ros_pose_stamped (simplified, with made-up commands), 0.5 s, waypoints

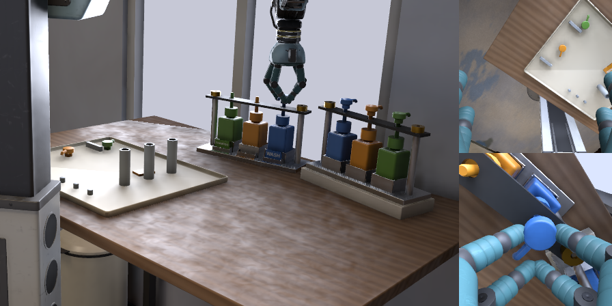R 499 -481 178, 0 -3 -100, 26 -96 3, 20, tips 19 -14 129, 19 22 130, -19 4 130, -19 -6 130. L 473 144 452, 0 0 -100, 0 -100 0, 112, tips 19 66 131, 19 -66 131, -19 -66 131, -19 66 131. Base. Camera -1075 -464 478, 96 7 -28, 9 -99 6
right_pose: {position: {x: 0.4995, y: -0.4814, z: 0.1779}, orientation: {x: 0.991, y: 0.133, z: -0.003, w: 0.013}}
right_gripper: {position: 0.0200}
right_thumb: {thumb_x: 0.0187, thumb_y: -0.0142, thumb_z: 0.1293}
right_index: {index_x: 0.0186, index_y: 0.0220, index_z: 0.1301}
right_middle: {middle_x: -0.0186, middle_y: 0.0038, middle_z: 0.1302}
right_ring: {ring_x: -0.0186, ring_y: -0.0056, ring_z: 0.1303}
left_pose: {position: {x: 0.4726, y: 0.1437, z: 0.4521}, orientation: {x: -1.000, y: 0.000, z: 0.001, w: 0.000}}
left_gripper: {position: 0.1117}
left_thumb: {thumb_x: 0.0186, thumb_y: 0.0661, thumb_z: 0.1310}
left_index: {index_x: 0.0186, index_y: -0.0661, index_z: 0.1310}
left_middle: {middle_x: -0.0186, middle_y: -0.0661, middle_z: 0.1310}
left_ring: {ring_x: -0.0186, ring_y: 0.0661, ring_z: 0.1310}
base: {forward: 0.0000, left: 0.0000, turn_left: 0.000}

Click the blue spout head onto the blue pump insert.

right_pose: {position: {x: 0.4989, y: -0.4813, z: 0.1829}, orientation: {x: 0.991, y: 0.133, z: -0.003, w: 0.013}}
right_gripper: {position: 0.0055}
right_thumb: {thumb_x: 0.0187, thumb_y: 0.0099, thumb_z: 0.1166}
right_index: {index_x: 0.0186, index_y: -0.0185, index_z: 0.1071}
right_middle: {middle_x: -0.0186, middle_y: -0.0319, middle_z: 0.1013}
right_ring: {ring_x: -0.0186, ring_y: 0.0297, ring_z: 0.1024}
left_pose: {position: {x: 0.4720, y: 0.1439, z: 0.4522}, orientation: {x: -1.000, y: 0.000, z: 0.002, w: 0.000}}
